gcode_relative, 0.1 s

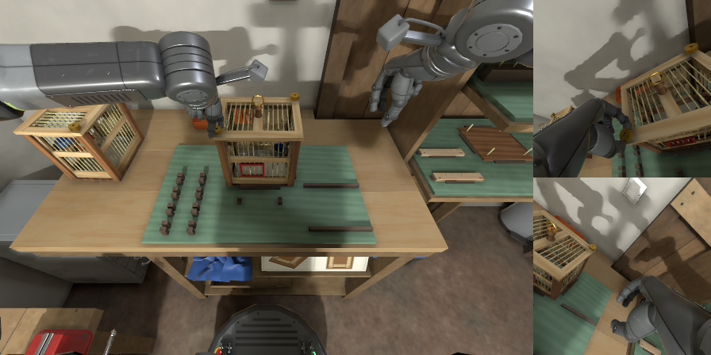R 459 -231 1128, 0 0 -100, 100 0 0, 30, tips 15 24 125, 24 69 125, 6 69 125, -10 40 66, -21 39 60. L 499 119 1058, 4 0 -100, -96 -26 -4, 3, tips 1 -33 124, 28 -58 126, 7 -45 70, -10 -41 62, -21 -41 56. Base. Head 0 50. Camera 82 -1 1396, 62 0 -79, 0 -100 0

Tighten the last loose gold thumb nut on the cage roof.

T1 G91 G1 X0.0 Y0.0 Z0.0 A0.0 B0.0 C0.0 S30.0
T2 G91 G1 X0.0 Y0.0 Z0.0 A0.0 B0.0 C0.0 S6.2
T2 M100 (thumb) 0.8 1.3 0.1
T2 M100 (index) -0.3 -1.9 -0.3
